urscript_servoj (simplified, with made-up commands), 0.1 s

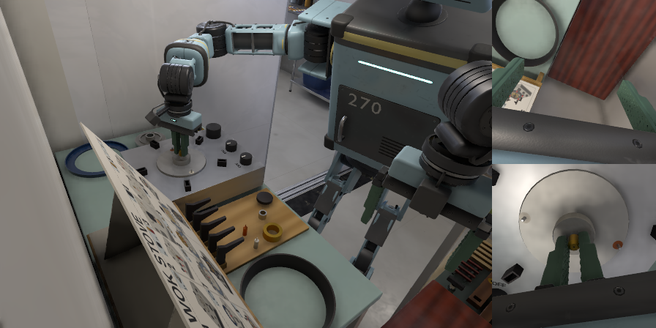R joints 93 68 -79 104 82 -87 -162, 462 -396 927, 1 0 -100, 29 -96 0, 13. L joints 125 36 -92 91 102 -97 55, 520 192 1098, 0 0 -100, 0 100 0, 110. Torso joints 457. Base. Camera 912 192 1426, -64 -50 -59, -66 75 8
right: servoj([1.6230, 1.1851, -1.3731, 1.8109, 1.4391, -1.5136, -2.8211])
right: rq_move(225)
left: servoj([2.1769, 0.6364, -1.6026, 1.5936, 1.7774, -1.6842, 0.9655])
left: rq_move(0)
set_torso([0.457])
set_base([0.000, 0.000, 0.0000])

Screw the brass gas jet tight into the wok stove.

right: servoj([1.6145, 1.1841, -1.3624, 1.8113, 1.4358, -1.5178, -2.6551])
right: rq_move(255)
